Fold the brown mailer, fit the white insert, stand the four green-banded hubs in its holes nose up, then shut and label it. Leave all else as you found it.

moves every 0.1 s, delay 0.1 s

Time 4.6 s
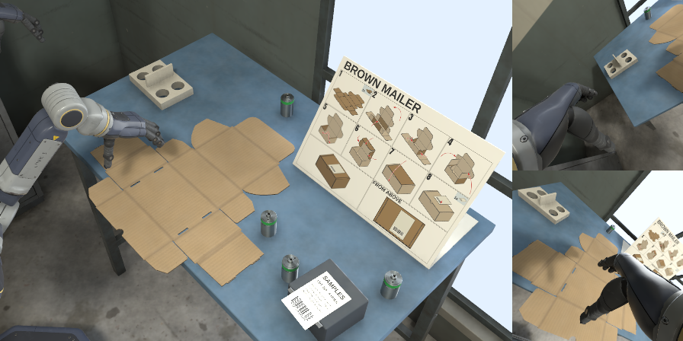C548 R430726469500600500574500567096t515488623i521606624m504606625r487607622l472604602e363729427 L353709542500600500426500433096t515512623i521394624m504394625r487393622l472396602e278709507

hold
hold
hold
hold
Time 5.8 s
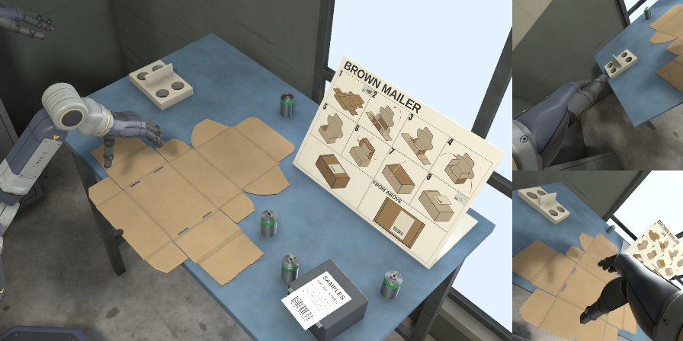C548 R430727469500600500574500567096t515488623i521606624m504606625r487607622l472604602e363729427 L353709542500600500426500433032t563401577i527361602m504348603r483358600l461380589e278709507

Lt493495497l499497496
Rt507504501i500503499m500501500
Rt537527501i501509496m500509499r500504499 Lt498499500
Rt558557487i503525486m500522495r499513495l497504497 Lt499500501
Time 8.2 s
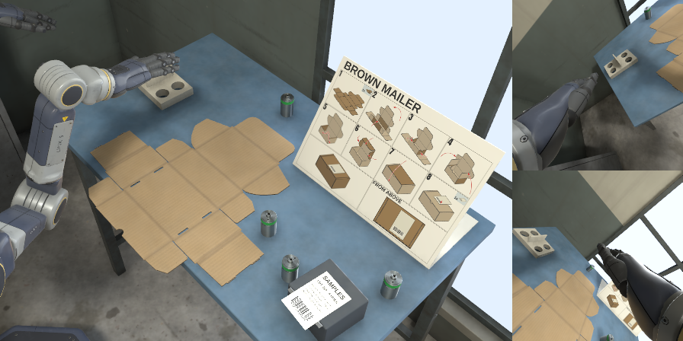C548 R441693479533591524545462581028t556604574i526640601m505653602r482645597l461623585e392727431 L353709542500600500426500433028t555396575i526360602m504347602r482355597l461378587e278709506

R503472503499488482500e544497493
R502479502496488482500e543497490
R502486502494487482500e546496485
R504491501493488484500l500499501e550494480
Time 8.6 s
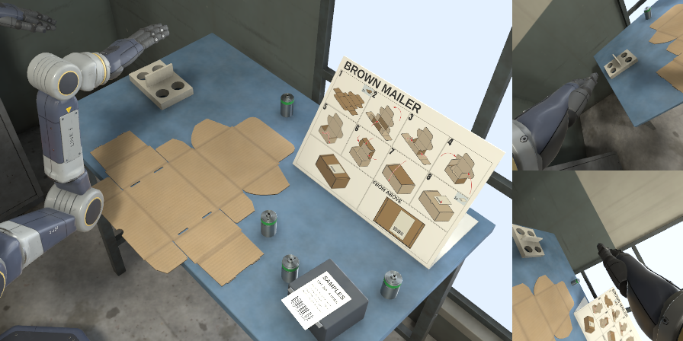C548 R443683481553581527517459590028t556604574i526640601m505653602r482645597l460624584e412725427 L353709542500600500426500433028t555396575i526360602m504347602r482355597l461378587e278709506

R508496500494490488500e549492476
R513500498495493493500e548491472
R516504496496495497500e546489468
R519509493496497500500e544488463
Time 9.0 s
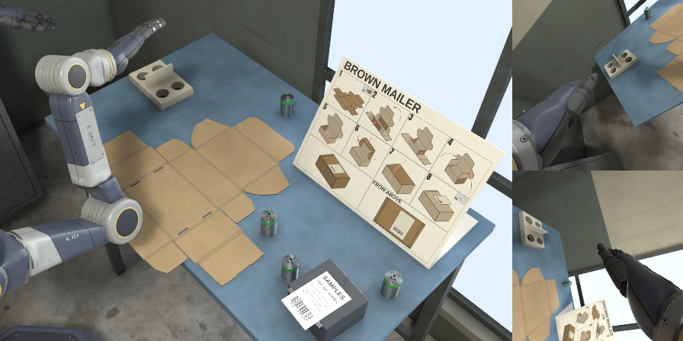C548 R448683481560575526501466594028t556604574i526640601m505653602r482645597l460623585e433721415 L353709542500600500426500433028t555396575i526360602m504347602r482355597l461378587e278709506

R521515489495498502500e540489459
R523522485493499505500e536488456
R524527482492501507500e532487454
R525532477491503509500e527487452
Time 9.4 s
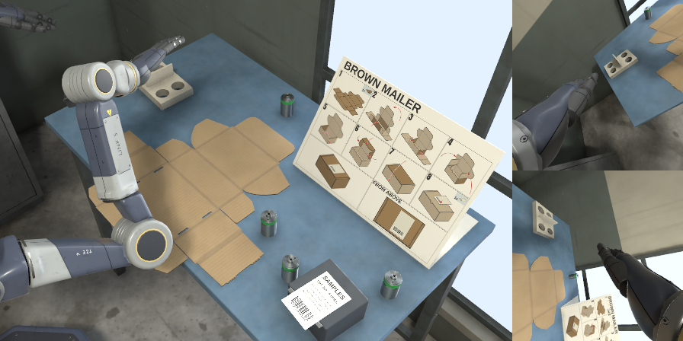C548 R459694474554582517503479598028t556604574i526640601m505653602r482645597l460623585e450715395 L353709542500600500426500433028t555396575i526360602m504347602r482355597l461378587e278709506

R525535472491504511500e522487451
R524536468491506512500e517487451
R523538465491507513500e512488453
R521537462492508514500e508488453
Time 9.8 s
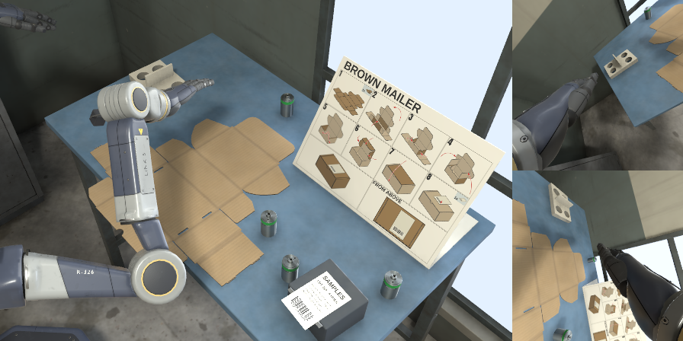C548 R468709462541591502513492599028t556604574i526640601m505653602r482645597l460623585e457709374 L353709542500600500426500433028t555396575i526360602m504347602r482355597l461378587e278709506

R518535460492510515500e505488455
R516532459493511515500e502487458
R513530460494511515500e499490462
R511527462495511514500e497491466
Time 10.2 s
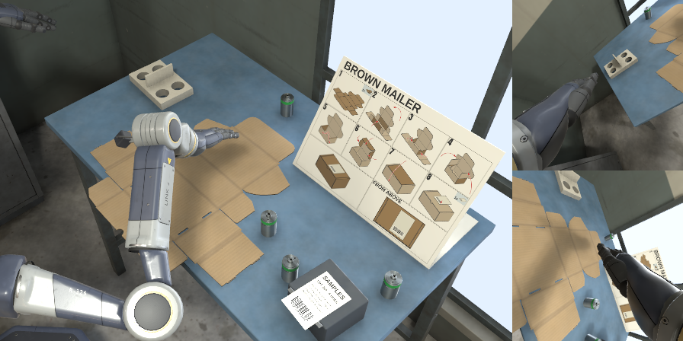C548 R474725444519597487529508596028t556604574i526640601m505653602r482645597l460623585e458704354 L353709542500600500426500433028t555396575i526360602m504347602r482355597l461378587e278709507

R508524465496510513500e495493469
R506520468497510512500e495491475
R504516472497509510500e495493479
R503513476498508508500e495495482
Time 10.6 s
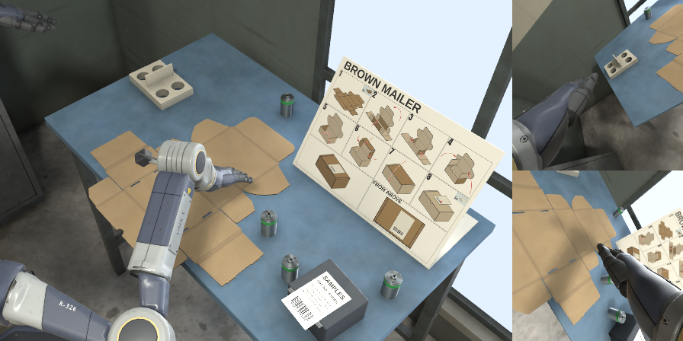C548 R477734430498598480540519590028t556604574i526641601m505653602r482645597l460623585e456701342 L353709542500600500426500433028t555396575i526360602m504347602r482355597l461378587e278709506

R501510480498506507500e496496487
R501507485499505505500e497497491
R500504491499503503500e498496493
R499502496e500497499
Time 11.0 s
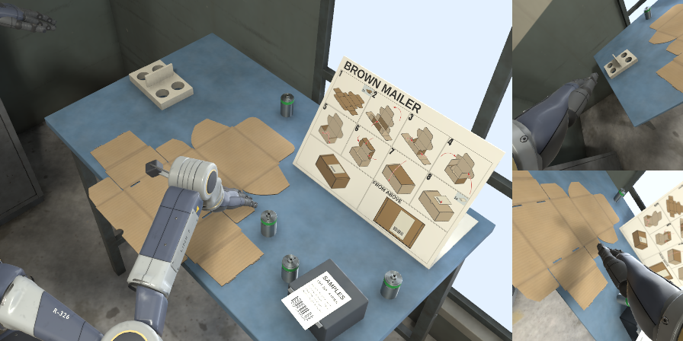C548 R477738423489597479545524586028t556604574i526641601m505653602r482645597l460623585e454699337 L353709542500600500426500433028t555396575i526360602m504347602r482355597l461378587e278709506

R500500499e500502500
Re500503501
hold
hold
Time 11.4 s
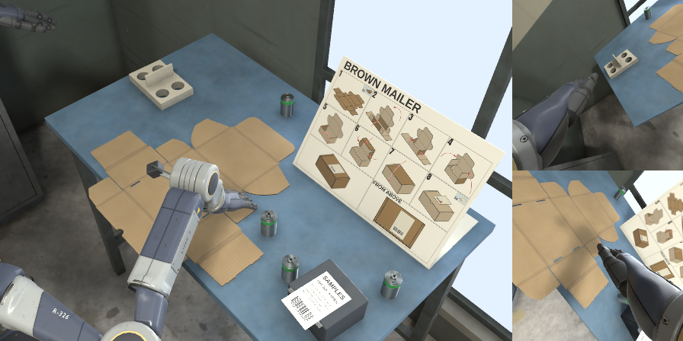C548 R477738423489597479545524586028t556604574i526641601m505653602r482645597l460623585e454700337 L353709542500600500426500433028t555396575i526360602m504347602r482355597l461378587e278709506

R499502499 L506504494500501500500
R498506498 L516511486499502501500
R498510498 L529521477499503502500
R499511498 L541529468498505503500
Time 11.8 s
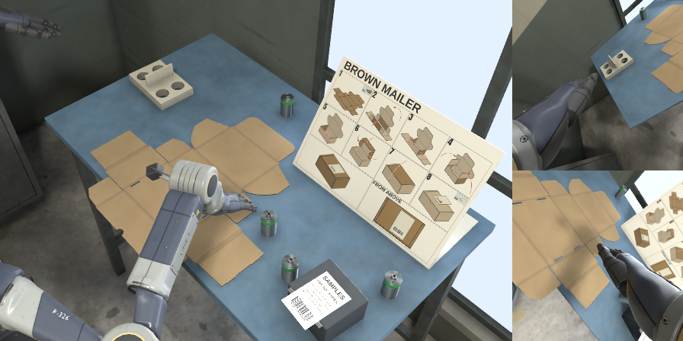C548 R476741423489597478545524586028t556604574i526641601m505653602r482645597l460623585e454701337 L360714536498600499424498435028t555396575i526360602m504347602r482355597l461378587e282712508

R499512498501501500500 L547533463498506504500e529508511
R499514499e498506498 L547534462498507504500e531507510
R499516499 L546535463498507503500e534509508
R499518499 L546536463497507503500e538509507
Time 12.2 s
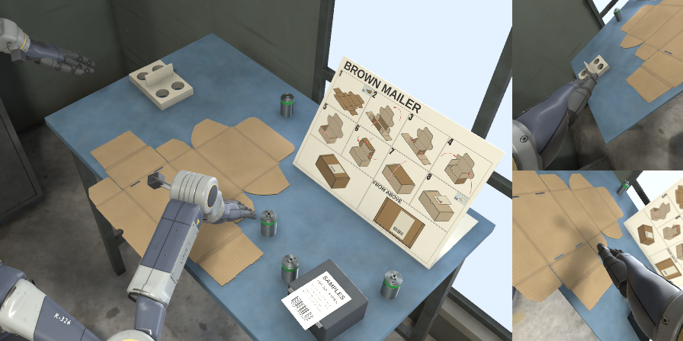C548 R476747422488597479546524586028t556604574i526641600m505653602r482645597l460623585e453704335 L380730520492600496418491443028t555396575i526360601m504347602r482355597l461378587e295716512

R500518500 L546536463497507504500e541508506
R500516500 L547535463498508504500
R500512500500500499500 L545535464497509505500
R499509499 L542535467496510505500
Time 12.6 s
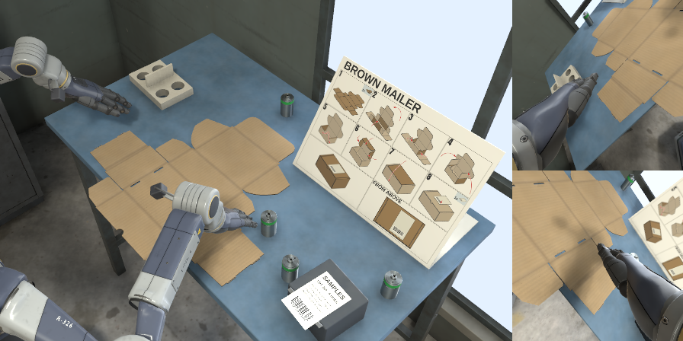C548 R477754423489597479546524586028t556604574i526641600m505653602r482645597l460623585e452708335 L401746504483598493413482454028t555396575i526360601m504347602r482355597l461378587e315719513

R499506499 L531531476497509504500
R500505500 L516524487498506503500e517505496
R499503500 L505514495
hold
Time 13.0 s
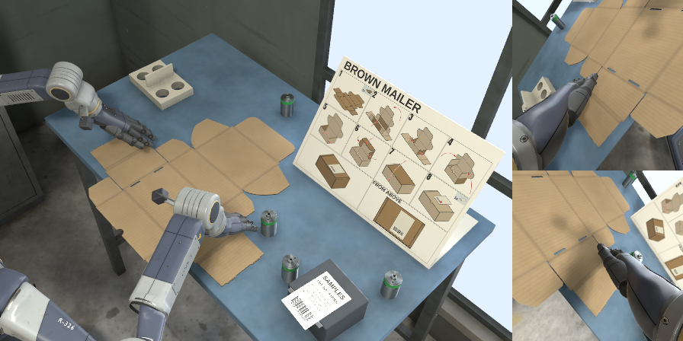C548 R477757423489597479546524586028t556604574i526641600m505653602r482645597l460623585e451710335 L410757497477597491410475463028t555396575i526360601m504347602r482355597l461378587e324722511

L499500500
hold
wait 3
L498498500
hold
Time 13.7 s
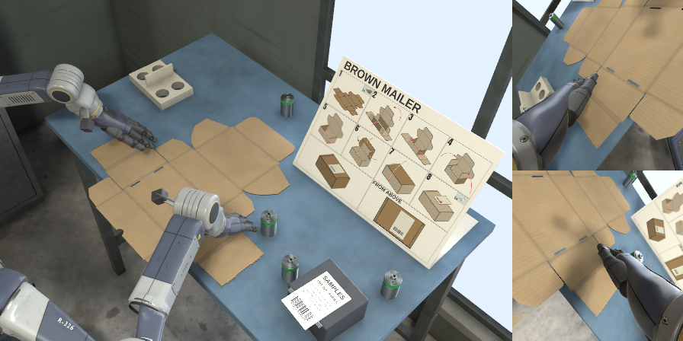C548 R477757423489597479546524586029t556604574i526641600m505653602r482645597l460623585e451710335 L410757497478597491410476463028t555396575i526360601m504347602r482355597l461378587e324722511

hold
R498500500 L499500500
R498505500 L499506500
R498511500 L499512500500501500500
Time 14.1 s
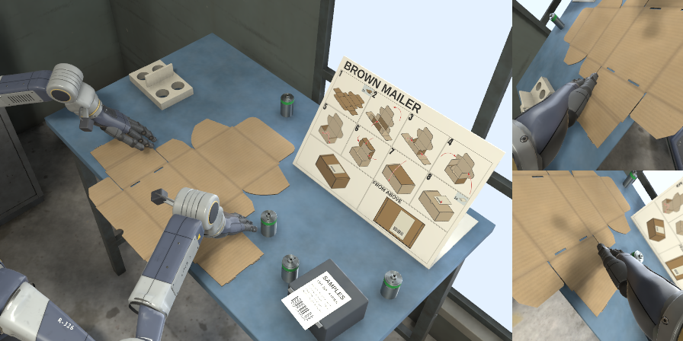C548 R476758423489597479546524586029t556604574i526641600m505653602r482645597l460623585e451710335 L410758497478597491410476463028t555396575i526360601m504347602r482355597l461378587e324722511

R498510500i500503496 L499511499
R497506500 L498507497
R494502500 L498503494
R491500500 L498501493
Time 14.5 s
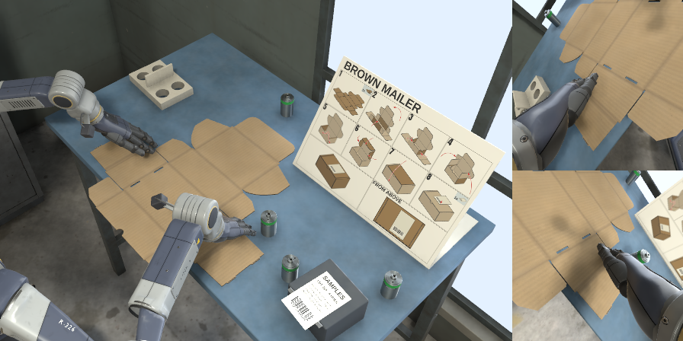C548 R475761423489597479546524586029t556604574i526641600m505653602r482645597l460623585e451712335 L409761496478597491410476464028t555396575i526360601m504347601r482355597l461378587e323725510

R489500502i501503496 L494500498
R487500504 L489499503m501499500
R483499506499500501500e503497505 L484499507
R480499508m500499501e504496506 L482500510500501500500m501501501
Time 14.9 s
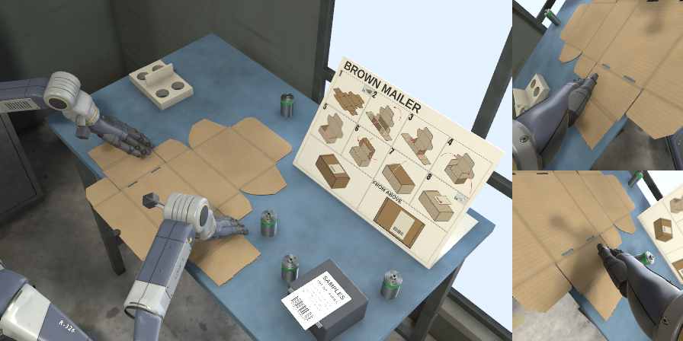C548 R470761424489597479546524585029t556604574i527641600m504654601r482645597l460623585e451712336 L405761496478597491410476464028t555396575i526360601m504345601r482355597l461378587e319726510

R477499509500500500500m501499502 L480500511m500501501l499498497
R475500510500501500500 L478499511e478500500
R476500510 L478499511500501500500
R477500509m502498503 L479500511m500501501l499498498
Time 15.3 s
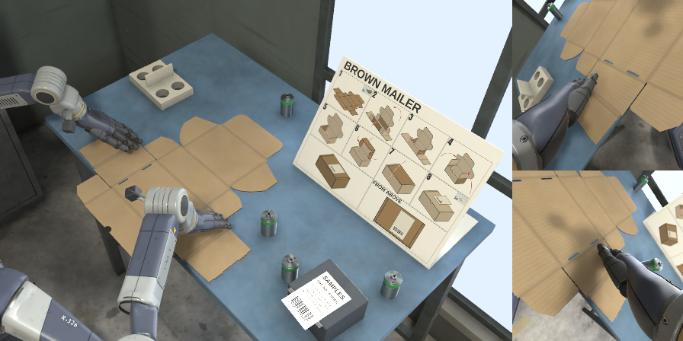C548 R460761429489597479547524585029t556604574i527641600m503655601r482645597l460623585e452712339 L396761502478597492409476465028t555396575i526360601m504346601r482355597l460378587e309726510

R479500508 L482500510
R483500506m502497503 L485500508l500498497
R488500504m502495505 L489500505
R492500503499501500500m502496503 L493500503500501500500l501500500
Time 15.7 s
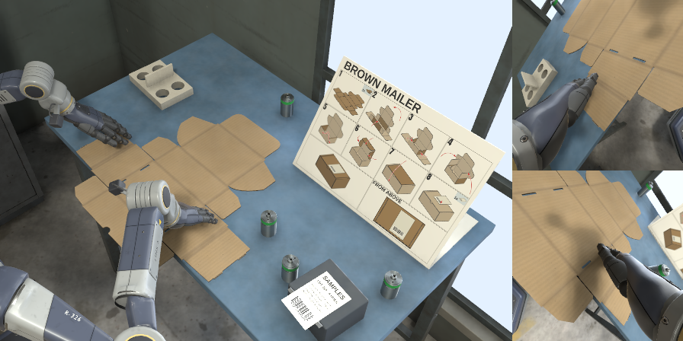C548 R453761432489597479547523585029t556604574i527641600m504653602r482645597l460623585e453713342 L390761505478597492409476465028t555396575i526360601m504346601r482355597l460377584e303728508

Rm502499501 L496499501l500501501
R498501500 Ll500501501
R499501499500499501500m502499501
Rm502499501
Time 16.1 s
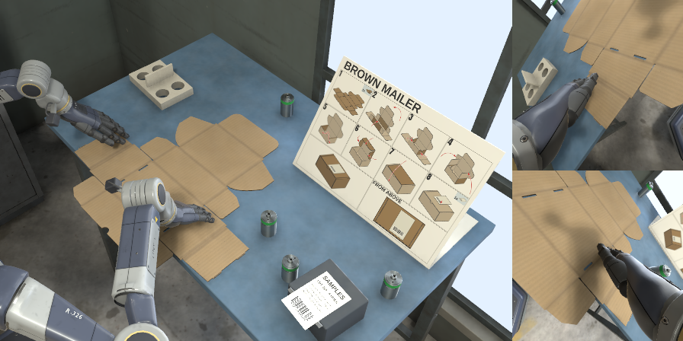C548 R452761432489597480548523584029t556604574i527641600m504654602r482645597l460623585e453714342 L389761506478597492409477466028t555396575i526360601m504347602r482355597l460377585e302728508

hold
hold
hold
R500494499m502498502 L500495499
R504489498e503491500 L502491498
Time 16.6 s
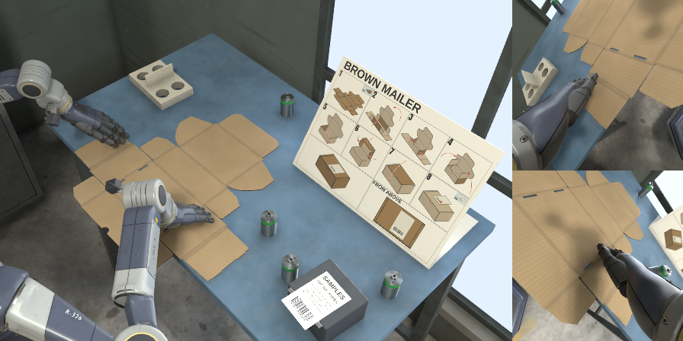C548 R452760432488597480548524585029t556604574i527641600m505653602r482645597l460623585e453713342 L389761506478597492409476466028t555396575i526360601m504347602r482355597l460377585e302727508

R516489494500498500500m500500501e501490495 L510490492500498501500
R529493489500497500500m499501499 L518492487499496501500
R534498486500497500500m498501499 L522497485500496500500e525494505
R532502487500497500500 L520504485500497500500e521497503
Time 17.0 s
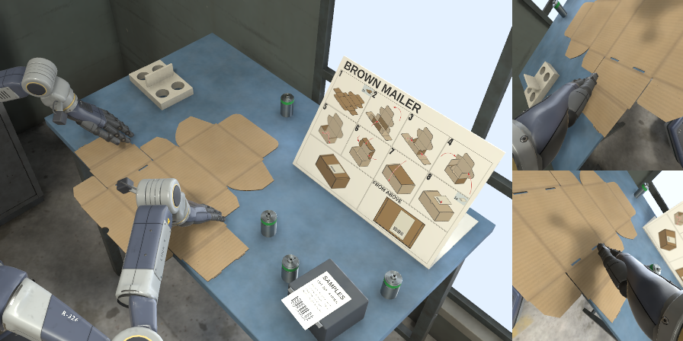C548 R463757428489597479545524586029t556604574i527641600m505653602r482645597l460623585e452711338 L396758501477597490411476462028t555396575i526360601m504347602r482355597l460377585e310725511

R520506492 L511506491
R507508497 L503506497
R501507499 L499507500
R499506500 L499507499
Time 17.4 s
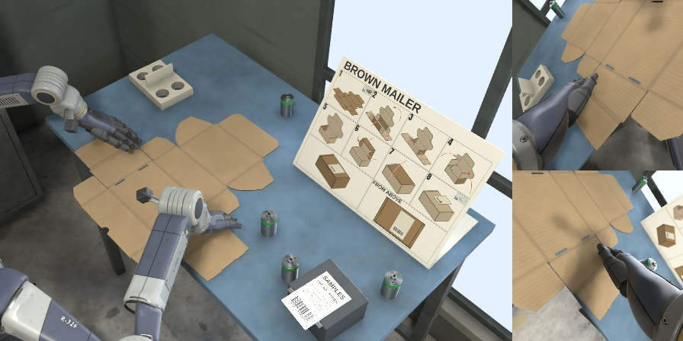C548 R468761426489597479543524587029t556604574i527642600m504654602r482645597l460623585e452712337 L399761499478597490411475461028t555396575i526360601m504347602r482355597l460377585e313725510

R497505500 L499505498
R496503499 L499503496
R494502499 L498503494i501497496
R492501500 L498502493i501497496
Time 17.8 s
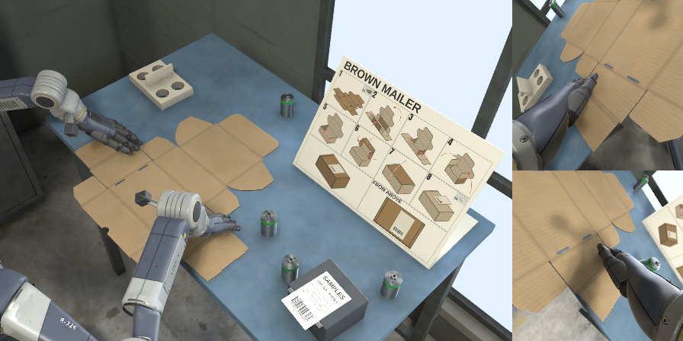C548 R467762426490597479544523587030t556604574i527642599m503655600r482645597l460623585e451713336 L399762497479597490411477461029t555396575i525359600m503345600r482355597l460377585e313727510

R488501502i500502498m502498502 L495501498i502497495
R485501505499501501500i500502497m502498503 L490501505499502501500i502497495m502502503
R481500508i500502497m503497503 L486501511i502497495
R478500510499501500500i500502497m504496504e505498511 L484501514499502501500i501497495m500503504
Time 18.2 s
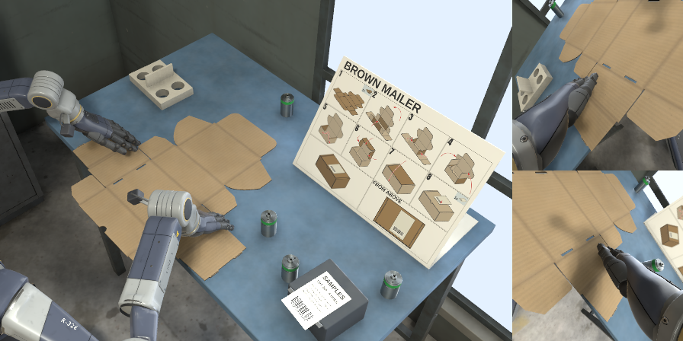C548 R460762429489597480545523586030t556604574i526642599m502655600r482645597l460623585e451714338 L395762500479597491410477462030t555396575i527358599m506345600r482355597l460377585e309727509

R478501510499502500500e505497511 L484501515500503501500i501498495
R479501509 L485501514500503501500i500501500
R483501507499501501500m504497504 L488501510i500499498
R488501505m504496504 L491501506499501502500i499499500m499503503
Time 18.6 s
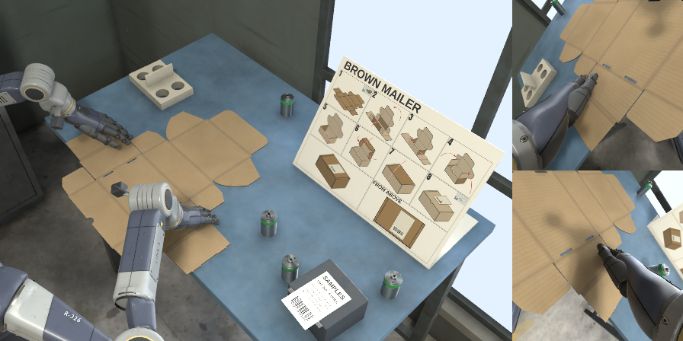C548 R453762432489597480549523584029t556604574i526642599m503654601r482645597l460623585e453714342 L390762506479597492409477465031t555396575i527356596m505345600r482355597l460377585e303728508

Lm498503504
R497501500 Lm498504505
Rm504497504 Li500501501
Rm504498503 Li500500499m499504504
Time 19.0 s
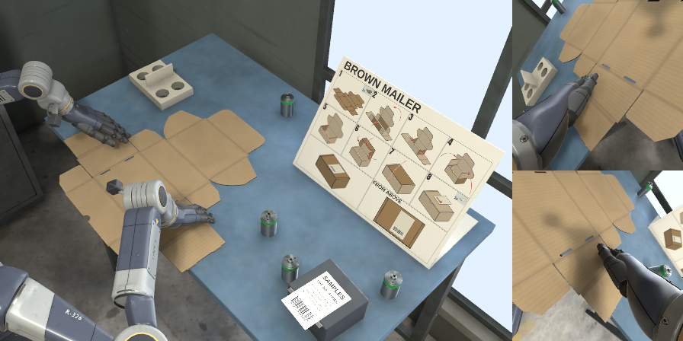C548 R452762433489597480549523584029t556604574i526642599m504654601r482645597l460623585e453714342 L390762506478597492409477466031t555396575i527356597m504345600r482355597l460377585e302728508

R498500500m504497504 L498500501i500501500
R496496500499498501500m504496505 L498496501500501500500
R491491499501495500500 L499492502500504497500m499506506
R477490495505489499500 L503493509501511491500i500499500m500504504
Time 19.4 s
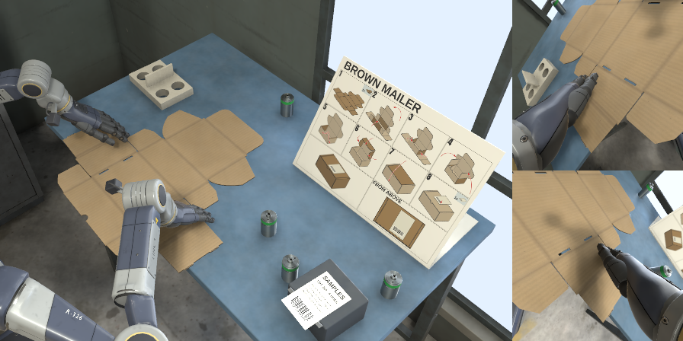C548 R451760433490598480546522586028t556604574i526642599m507651605r482645597l460623585e453713342 L390761507480598492408479468028t555396575i526357597m503349604r482355597l460377585e301728508

R461493490509484498500m500500499e489508478 L507499517502518484500m501500500e481511489
R448499487510482498500m497503497e485513474 L511507526502523479500m501497497
R441505486510482498500m497503496e481518475 L514513535503525477500m501496497
R441508488510483498500e480519479 L517515542504524476500i500500499
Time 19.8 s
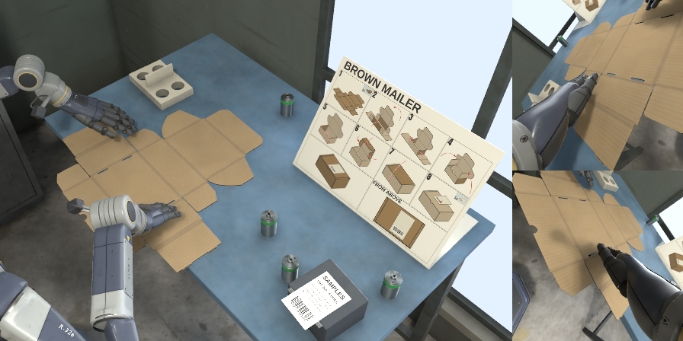C548 R430760428497600493523507597029t556604574i526642599m505653603r482645597l460623585e446719331 L396763518507600498400507500030t555396575i527356597m504347603r482355597l460377585e294734502

R445508490509485498500m499501499e481517483 L519515545504522477500
R458509493507488499500 L518514542503519481500i500501500
R473510496505491499500 L516513536503515486500i500500501
R482511496504493499500 L515513533503513488500
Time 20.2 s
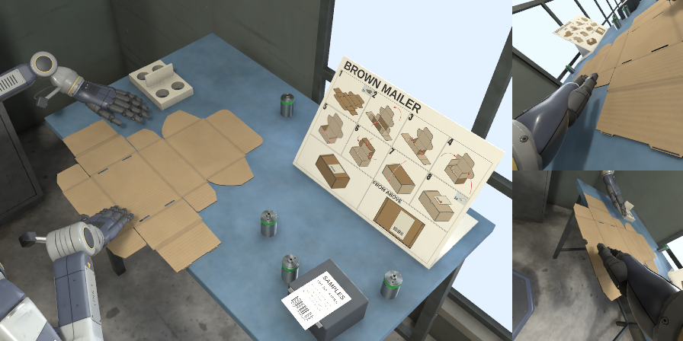C548 R411764426500600505502495600029t556604574i526642599m504654602r482645597l460623585e439725325 L406770538536593494412536531030t555396575i527356597m504346602r482355597l460377585e305737502

R486510497503495500500 L513511530502511489500
R493509498501497500500 L511510525502509491500i500501500
R498509499 L509509521502507493500
R499509499 L506506513501504495500
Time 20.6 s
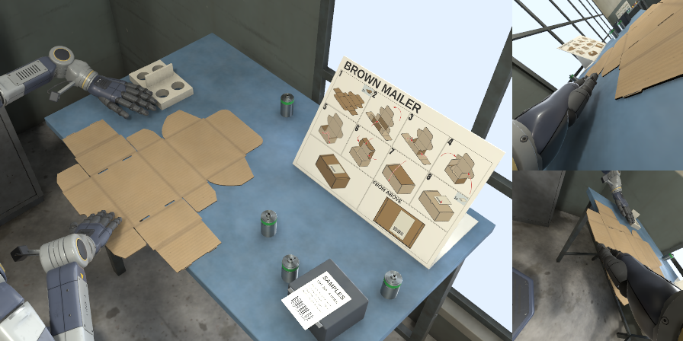C548 R408768425500600507498493600029t556604574i526642599m504654602r482645597l460623585e436727323 L411773547546588491422546542029t555396575i526358600m504346602r482355597l460377585e322731507

R500508499 Li500501500
R500507499m500501498 Li501497496
R500508499 L498499499501500501500
R501508500m500499500
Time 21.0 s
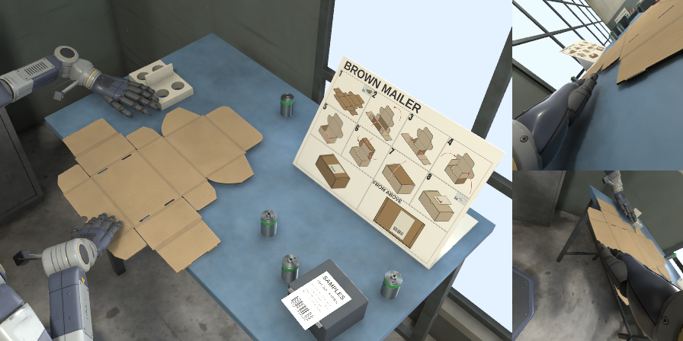C548 R408771425500600507499493600030t556604574i526642599m504655599r482645597l460623585e435728322 L411774549548587490423547543028t555396575i527360601m504346602r482355597l460377585e325730507

R501506500m500497503 Li500497496
R500503500m499498502
Rm499498502 Li500501500
Rm499498503r499499501 Li500497496
